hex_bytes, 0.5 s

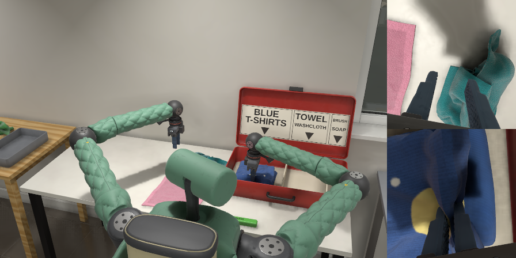R 271 1088 1623, 0 100 0, -31 0 -95, 8. L -118 984 1807, 0 100 0, 32 0 95, 36. Base. Camera 1146, -1 44 90, 100 3 0

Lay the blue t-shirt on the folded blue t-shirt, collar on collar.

7F97F27786FC80A800F32800800800800800800ACE800800800
